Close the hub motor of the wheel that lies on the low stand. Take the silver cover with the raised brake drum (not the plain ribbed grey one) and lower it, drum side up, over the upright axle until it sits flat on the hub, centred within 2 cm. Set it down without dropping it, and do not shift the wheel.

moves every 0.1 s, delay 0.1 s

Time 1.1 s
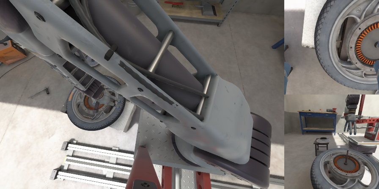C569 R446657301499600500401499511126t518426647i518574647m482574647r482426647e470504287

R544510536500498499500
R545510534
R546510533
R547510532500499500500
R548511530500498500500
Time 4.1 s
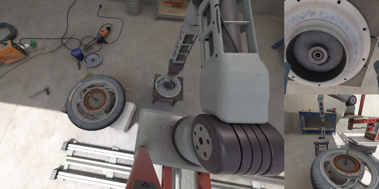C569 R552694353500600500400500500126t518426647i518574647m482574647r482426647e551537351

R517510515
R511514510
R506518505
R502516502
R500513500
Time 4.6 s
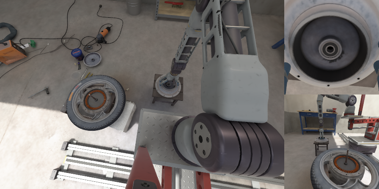C569 R558702358500600500400500500126t518426647i518574647m482574647r482426647e558545352

R499507500
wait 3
Rt500503500i500497500m500497500r500503500
Rt500505500i500495500m500495500r500505500
hold
Rt500504500i500496500m500496500r500504500
Rt500503500i500496500m500496500r500504500
Rt500499500i500496500m500496500r500499500
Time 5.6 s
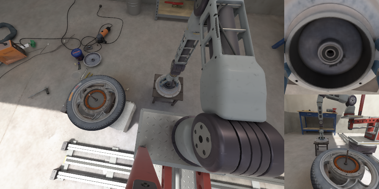C569 R558703358500600500400500500120t518431647i518567647m482567647r482432647e558547352

Rt500498500i500496500m500496500r500499500
Ri500501500m500496500
Rt500511502i500487502m500487502r500516503
Rt500523504i500470503m500471503r500533504
Rt500532503i500456500m500457500r500546501
Rm500456500
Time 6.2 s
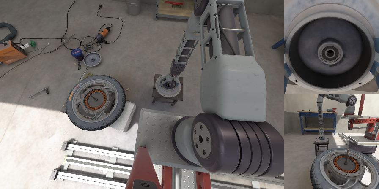C569 R558703358500600500400500500114t519433647i518563647m482563647r482434647e557547352

R500496500
R500490500
R500480500
R500468501
R500456501
R500450501
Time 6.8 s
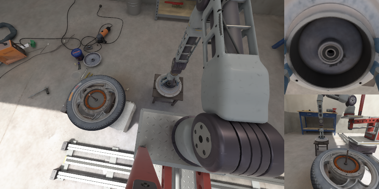C569 R558695358500600500400500500113t519434647i518563647m482563647r482434647e557536350

R500448500
R500448500
R500449500
R500452501
R500458501
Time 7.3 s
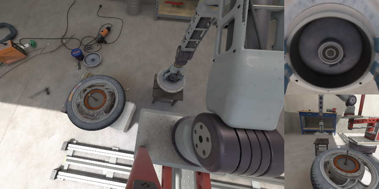C569 R558673358500600500400500500113t519434647i518563647m482563647r482434647e557517343

R500466500
R500477500
hold
R500496500
hold
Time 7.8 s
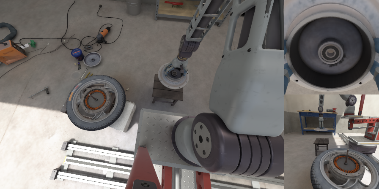C569 R558659358500600500400500500113t519434647i518563647m482563647r482434647e556505335

hold
B500500503
B500499512
B500497526
B500495541
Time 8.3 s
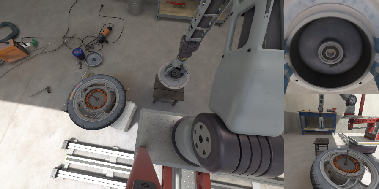C569 R558659358500600500400500500113t519434647i518563647m482563647r482434647e557505335

B500493554
Rt499528502i501456499m501456499r501543501 B499492564
B499492573
B499491578
B498491581
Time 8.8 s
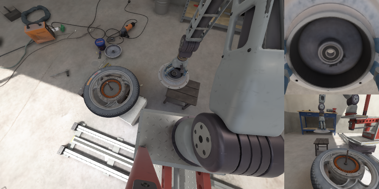C569 R558659358500600500400500500113t519434647i518563647m482563647r482434647e556505335

B497491580
B497492578
B497492572
B497493564
B497494553
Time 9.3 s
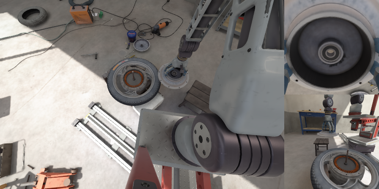C569 R558659358500600500400500500113t519434647i518563647m482563647r482434647e556505335

Ri501456499m501456499r501543501 B498496541
Ri501456499m501456499r501543501 B499498527
Ri501456499m501456499r501543501 B499499513
Ri501456499m501456499r501543501
Ri501456499m501456499r501543501
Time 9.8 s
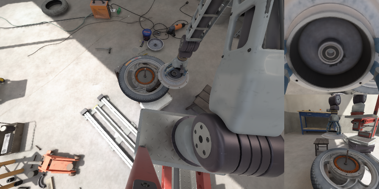C569 R558659358500600500400500500113t519434647i518563647m482563647r482434647e556505336

Ri501456499m501456499r501543501
Ri501456499m501456499r502543501
Ri502456499m502456499r502543501
Ri502456499m502456499r502543501
Ri502456499m502456499r502543501
Ri502456499m502456499r502543501
Rt498528502i502456499m502456499r502543501
Ri502456499m502456499r502543501
R496497502500499500500i502456499m502456499r502543501
R487498505500496500500i502456499m502456499r502543501
R476498509500492500500i502456499m502456499r502543501
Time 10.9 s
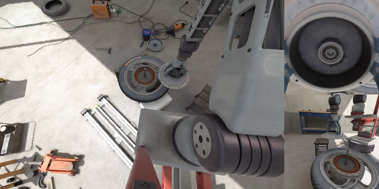C569 R558659358500600500400500499113t518434647i518563647m482563647r482434647e556505336

R467498512500489500500i502456499m502456499r502543501
R460498515500486500500i502456499m502456499r502543501
R454499518500484500500i502456499m502456499r502543501
R450499520501483500500i502456499m502456499r502543501
R448499520503483500500i502456499m502456499r502543501
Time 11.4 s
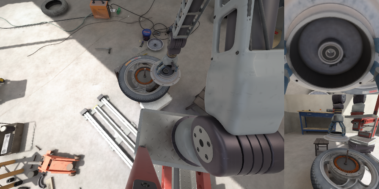C569 R541659365500600500402500479113t518434647i518563647m482563647r482434647e542506337

R448499519504483501500i502456499m502456499r502543501
R449501519505483501500i502456499m502456499r502543501
R454503518505485501500i502456499m502456499r502543501
R460506515504487501500i502456499m502456499r502543501
R470508511503491502500i502456499m502456499r502543501
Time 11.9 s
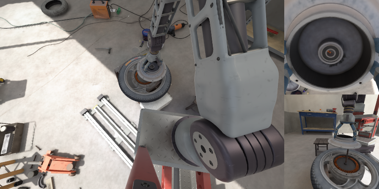C569 R513661375499600507413502450113t518434647i518563647m482563647r482434647e522512337

R481511507502495501500i502456499m502456499r502543501
R490509504i502456499m502456499r502543501
Ri502456499m502456499r502543501
R499499501i502456499m502456499r502543501
Ri502456499m502456499r502543501
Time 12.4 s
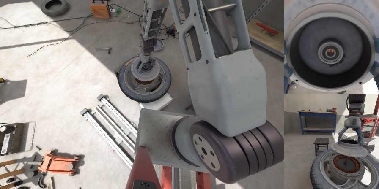C569 R506666378497600509417503445113t518434647i518563647m482563647r482434647e519517338

Ri502456499m502456499r502543501
R500498499i502456499m502456499r502543501
R500504499i502456499m502456499r502543501
R499511499i502456499m502456499r502543501
R499512499i502456499m502456499r502543501
R499507499i502456499m502456499r502543501
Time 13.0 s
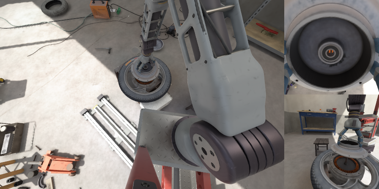C569 R506669378497600509417503445113t518434647i518563647m482563647r482434647e518519339

R500502501i502456499m502456499r502543501
R499501502i502456499m502457499r502543501
R499502503i502456499m502456499r502543501
R499502503i502456499m502456499r502543501
R501502503i502456499m502456499r502543501
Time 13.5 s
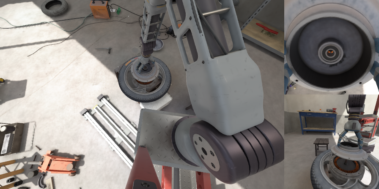C569 R505671379497600509417503445113t518434647i518563647m482563647r482434647e518521340

R501502504i502456499m502456499r502543501
Rt499528503i502457500m502456499r502543501
R499502502i502456500m502458500r502542501
R498498502i502456500m502458500r502542501
R497497501i502455499m502456499r502542501
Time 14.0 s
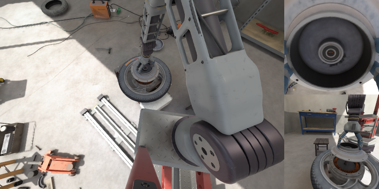C569 R505672379497600508417502445113t518434647i518563647m482563647r482435647e518522340

R498497501i502456499m502456499r502542501
R500498501i502456499m502456499r502542501
R501500501500500500500i502456499m502457499r502542501
R501502501498500500500i502456499m502456499r502542501
Ri502456499m502457499r502542501
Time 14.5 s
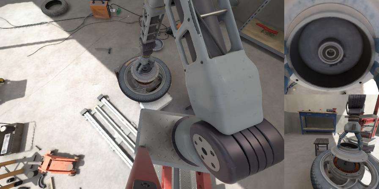C569 R505673379498600508417502445114t518434647i518563647m482563647r482435647e517523341

Ri502456499m502457499r502542501
Ri502456499m502457499r502542501
Ri502455499m502457499r502542501
Ri502455499m502457499r502542501
R500500500499500499500i502455499m502457499r502542501
R500502501497500499500i502455499m502457499r502542501
R499507502495500498500i502455499m502457499r502542501
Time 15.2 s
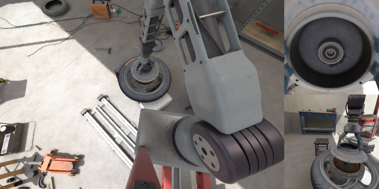C569 R505674379499600504417501445113t518434647i518563647m482563647r482435647e517524341

R499512502496500499500i502456499m502457499r502542501
R500517501498500499500i502456499m502456499r502542501
R500520501i502456499m502456499r502542501
R500522500i502455499m502458499r502542501
R500523500500500500500i502455499m502457499r502542501
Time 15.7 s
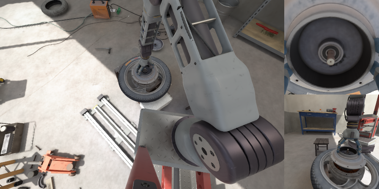C569 R505682379500600500417500445113t518434647i518563647m482563647r482435647e517532344

R500522500i502455499m502457499r502542501
R500519500i502455499m502456499r502542501
R500517500t500529503i500457500m500458500r500544501
R500511500
R500506500
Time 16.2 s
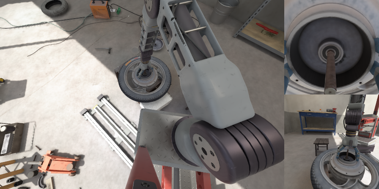C569 R505693379500600500417500445113t519434647i518563647m482563647r482435647e516542346

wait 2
R500504500t499522503i500465501m500466501r500535502
Rt500509502i500487502m500487502r500513503
Rt500499500i500500501m500500501r500499500
Ri500501500m500501500
R500503500r500499500
Rt500499500i500500501m500500501
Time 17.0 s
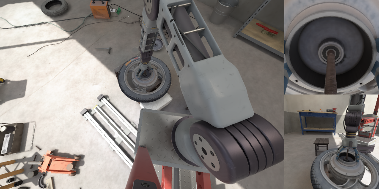C569 R505695380500600500417500445119t519432647i518566647m482565647r482433647e515544347

Rt500498501i500501501m500502501r500498501
Rt500494500i500506500m500506500r500495500
Rt499493499i500508499m500508499r500494499
Rt499496499i500507499m500508499r500495499
R500499500t499500500i500502500m500503500r500498500
R500491500
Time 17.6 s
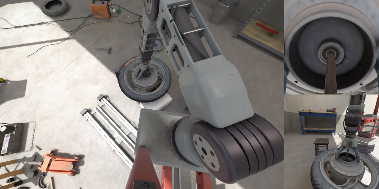C569 R505695380500600500417500445126t518425646i518575646m482576646r482425646e516544347

R500481500m500498500r500501500
R500467500i500499500r500501500
R500458500
R500451500
R500450500
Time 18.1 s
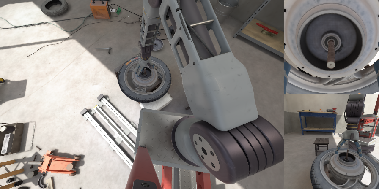C569 R505681380500600501417500445126t518426647i518574647m482574647r482426647e516534344

R500449500
R500452500
R500460500
R500470500
R500483500
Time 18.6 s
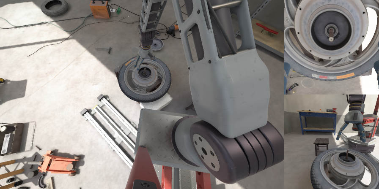C569 R505657380500600501417500445126t518426647i518574647m482574647r482426647e519512335

hold
hold
hold
hold
hold
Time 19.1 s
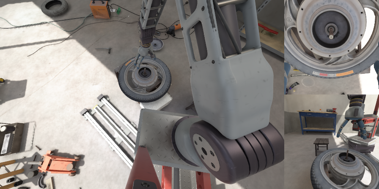C569 R505655380500600500417500445126t518426647i518574647m482574647r482426647e520510335

hold
hold
hold
hold
hold
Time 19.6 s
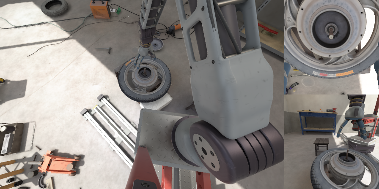C569 R505655380500600500417500445126t518426647i518574647m482574647r482426647e520510335

done
